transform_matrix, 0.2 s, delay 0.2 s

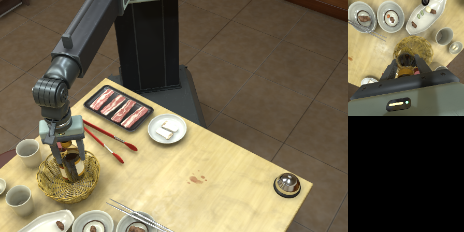R 779 -319 191, 0 0 -100, 0 -100 0, 55. Camera 1595 -144 1220, -66 10 -74, 17 99 -2
matrix: 1.000 0.001 -0.001 0.779 0.001 -1.000 0.004 -0.319 -0.001 -0.004 -1.000 0.191; gripper: 0.055

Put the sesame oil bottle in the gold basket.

matrix: 1.000 0.000 0.000 0.777 0.000 -1.000 0.000 -0.347 0.000 0.000 -1.000 0.191; gripper: 0.045
